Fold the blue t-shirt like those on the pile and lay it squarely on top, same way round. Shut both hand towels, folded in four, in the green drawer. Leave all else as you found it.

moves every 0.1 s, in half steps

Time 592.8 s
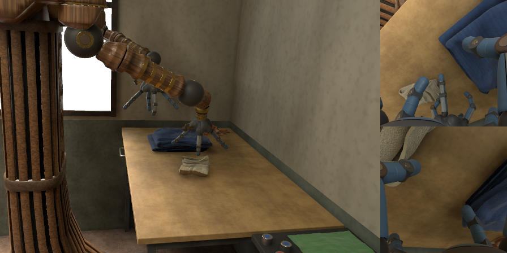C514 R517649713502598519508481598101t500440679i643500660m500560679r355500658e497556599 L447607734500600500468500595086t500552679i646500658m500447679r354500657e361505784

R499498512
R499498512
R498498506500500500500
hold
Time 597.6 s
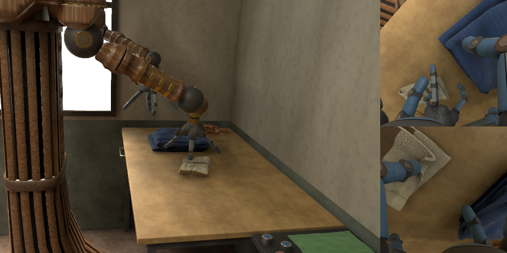C514 R507654709501598521509479597101t500440679i643500660m500560679r355500658e498561593 L447607734500600500468500595086t500552679i646500658m500447679r354500657e361505784

R498498499
hold
hold
hold
R500482497497500500500t500505500i503500498m500495500
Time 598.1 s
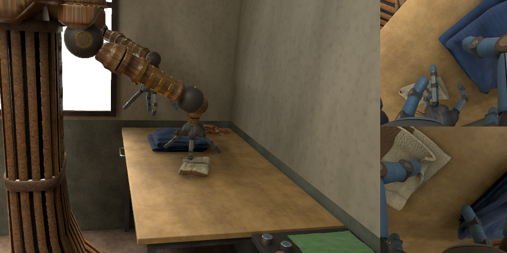C514 R507654709501598521509479597100t500440679i643500660m500560679r355500658e498561593 L447607734500600500468500595086t500552679i646500658m500447679r354500657e361505784

R499468494493500500500t500511500m500489500
R500462493493500500500t500512500m500488500
R500464490493500500500t500510500m500489500
R502472487493500500500t500503499i500500501m500496499e506476512
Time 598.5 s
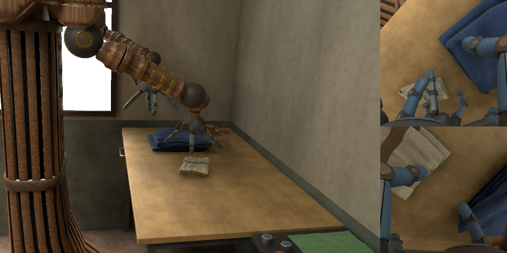C514 R508646708502599516509484598075t500453679i646500658m500548679r355500658e499557594 L447607735500600500468500595086t500552679i646500658m500447679r354500657e361505784

R501484484492500501500t500501500i501500500m500499500
R505490479493500500500t500501500m500499500
R504494476493500500500t500506499i498500502m500492498r501500501
R505496472494500501500t500501500i500500499m500499500r499500499
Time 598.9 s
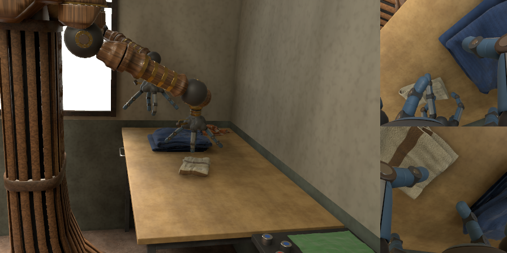C514 R509645703501599510509490599068t500456678i646500658m500544678r355500659e501554594 L447607734500600500468500595086t500552679i646500658m500447679r354500657e361505784

R506496467494500501500t500502500i499500500m500497500r500500499
R508496461493500500500t500505498i497500503m500493498r502500502
R509496460493500500500t500501500i503500497m500499500r499500499
R508496457493500503500t500498501i504500497m500502501r495500496e510494482
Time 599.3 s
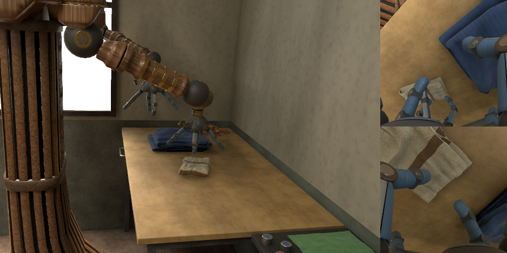C514 R511644695501600506509494599062t500459677i643500660m500540677r358500661e502554589 L447607734500600500468500595086t500552679i646500658m500447679r354500657e361505784

R507498456493500503500i504500496r496500496e511492481
R509498455494500501500
R511496456494500501500
R509498455494500501500
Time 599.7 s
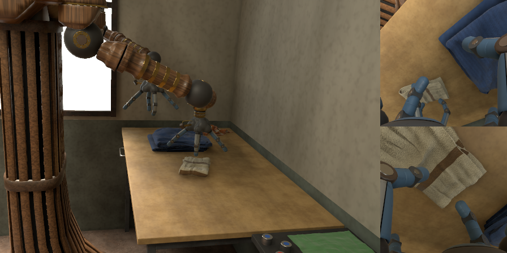C514 R513644686500600501509499600069t500456679i646500657m500544679r354500658e505553583 L447607734500600500468500595086t500552679i646500658m500447679r354500657e361505784

R508498461496500499500
R504498476
R500498490
hold
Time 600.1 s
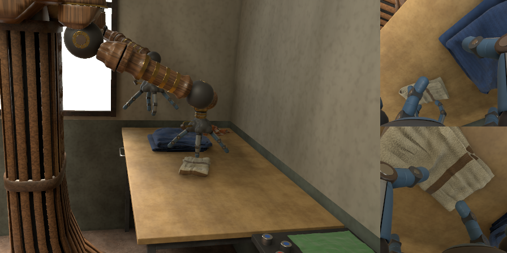C514 R514644682500600500509500600069t500456679i646500657m500544679r354500657e506553579 L447607734500600500468500595086t500552679i646500658m500447679r354500657e361505784

hold
R500504497
R500510497
R498514499
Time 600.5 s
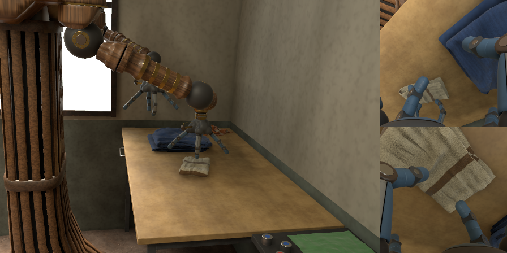C514 R514646682500600500509500600069t500456679i646500657m500544679r354500657e505554579 L447607734500600500468500595086t500552679i646500658m500447679r354500657e361505784

R498514499
R500516497
R500516497500498500500
R498516499e495502514
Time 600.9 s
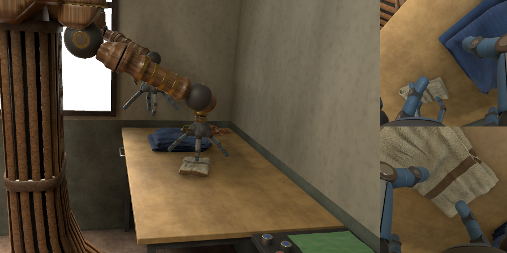C514 R514650682500600500508500600069t500456679i646500657m500544679r354500657e504556580 L447607734500600500468500595086t500552679i646500658m500447679r354500657e361505784

R498516499500500500500
R498516499
R498518496
R500516497
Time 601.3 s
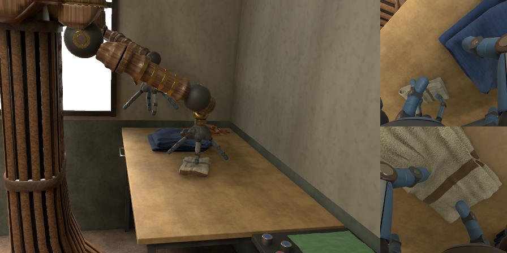C514 R514654682500600499509501600069t500456679i646500657m500544679r354500657e503557581 L447607734500600500468500595086t500552679i646500658m500447679r354500657e361505784

R500516497
R497514498
R497510498
R500506497
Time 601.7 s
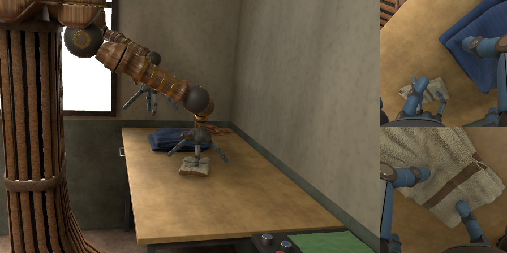C514 R514657682500600499509501600069t500456679i646500657m500544679r354500657e502559582 L447607734500600500468500595086t500552679i646500658m500447679r354500657e361505784

hold
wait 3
R497500498
hold
hold
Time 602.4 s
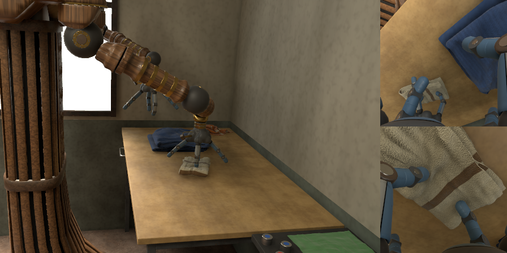C514 R514657682500600499509501600069t500455679i646500657m500544679r354500657e502559582 L447607734500600500468500595086t500552679i646500658m500447679r354500657e361505784

R500500497
R500502497
R500502497t500499500
R498502499
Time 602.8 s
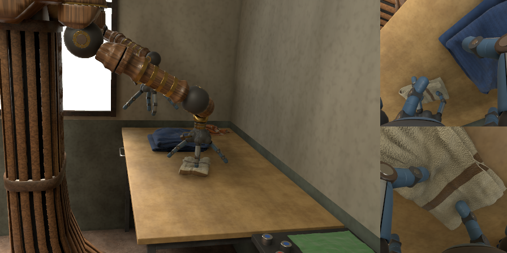C514 R514658682500600499509501600070t500455679i646500657m500544679r354500657e502559582 L447607734500600500468500595086t500552679i646500658m500447679r354500657e361505784

R498502499
Rm500501501
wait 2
R500502497
Rm500502500
hold
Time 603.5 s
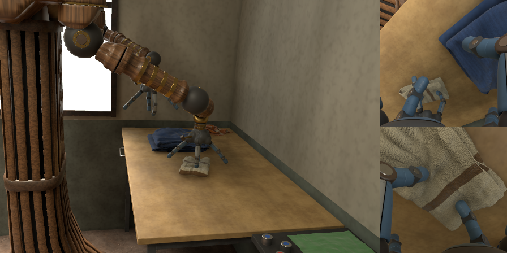C514 R514658682500600499509501600070t500455679i646500657m500544679r354500657e502559582 L447607734500600500468500595086t500552679i646500658m500447679r354500657e361505784

hold
Rt500501500
hold
hold
R497502498
Rm500502501
hold
Rt500499501
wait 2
R500500497t500493500m500508501
R499500494t500486500m500516501
R497502493t500478499m500523500
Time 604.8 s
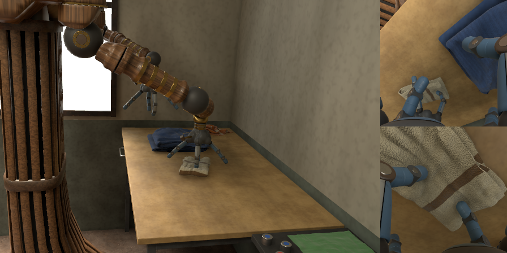C514 R514659682500600500509500600080t500450679i646500657m500549679r354500657e502559582 L447607734500600500468500595086t500552679i646500658m500447679r354500657e361505784

R499502492t500475499m500528499
R499500492t500479498m500525498
R499500492t500485499m501520498
R499500492t500495500m500505499
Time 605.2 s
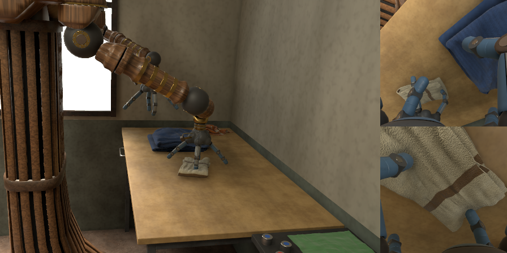C514 R514659680500600499509501600132t500425677i646500657m500577678r354500657e502560580 L447607734500600500468500595086t500552679i646500658m500447679r354500657e361505784

R499498492t500509501i497500503m500485500r503500503
R497498490t500517500i493500506m500474499r507500506
R497500490t500518499i492500506m500474498r508500506
R497500493t500514499i492500506m500481498r508500506
